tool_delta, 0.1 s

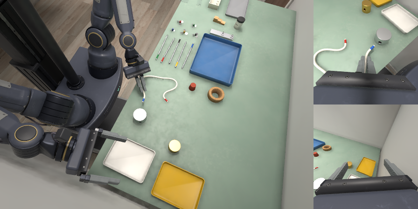R -84 508 74, 93 34 -13, -5 -24 -97, 110. L -35 717 421, 28 75 -60, -90 -1 -43, 7. Camera 764, 4 90 43, 100 -4 0

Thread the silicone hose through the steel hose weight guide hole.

R500500500 L501526506517500482493
